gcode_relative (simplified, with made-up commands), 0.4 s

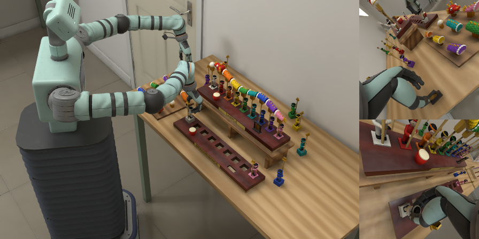R 532 15 107, -34 15 -93, 77 -52 -37, 15, tips 13 25 104, 20 52 105, 6 53 105. L 555 432 75, -10 14 -99, -53 83 17, 26, tips 13 -20 104, 20 -59 105, 5 -58 106. Base. Camera 324 -1462 1381, 8 74 -67, 99 -12 -2

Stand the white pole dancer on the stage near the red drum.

T1 G91 G1 X1.5 Y5.0 Z-8.2 A-3.2 B0.8 C0.0 S0.3
T2 G91 G1 X0.0 Y0.0 Z0.0 A0.0 B0.0 C0.0 S25.6
